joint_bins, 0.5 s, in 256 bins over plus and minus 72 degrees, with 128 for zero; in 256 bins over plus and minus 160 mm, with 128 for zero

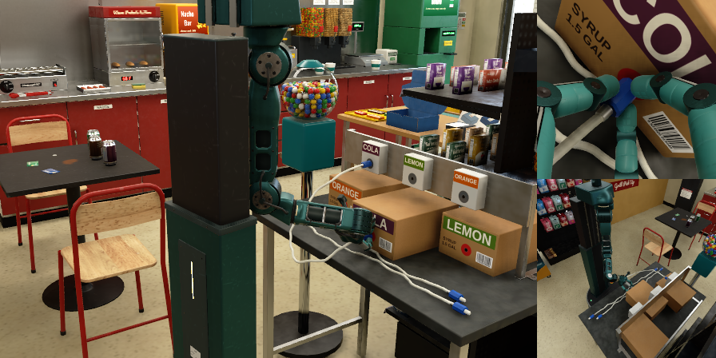R joints 46 -9 91 62 -99 3, 420 -59 56, 85 19 -50, 27 -96 10, 15, tips 0 -16 149, 12 7 150, -16 9 151. Torso joints 755. Base. Camera -854 -1047 739, 63 71 -31, 75 -66 0

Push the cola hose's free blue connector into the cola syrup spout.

125 131 125 128 130 130 35 128 128 128 128 128 127 128 128 128 128 128 128 128
